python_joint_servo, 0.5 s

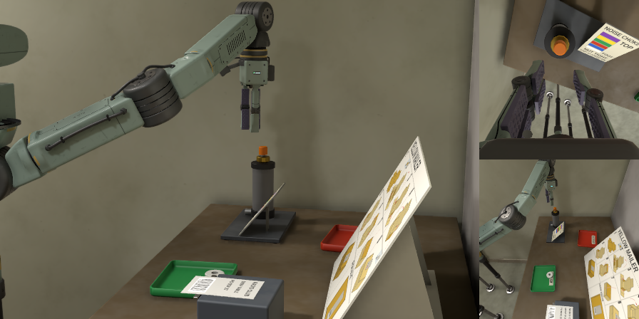R joints -16 114 -76 54 -77 115 -133, 641 427 1059, -1 -1 -100, 48 -88 0, 38. Torso joints 578. Base. Camera 1170 -1225 1313, -32 93 -19, 95 32 0
arm.servo_j([-0.285, 1.982, -1.323, 0.935, -1.352, 2.015, -2.318])
arm.gripper.move(0.038)
torso.move(0.578)
base.move(0.000, 0.000, 0.000)

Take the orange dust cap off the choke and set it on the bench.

arm.servo_j([-0.356, 1.974, -1.367, 0.772, -1.411, 1.993, -2.486])
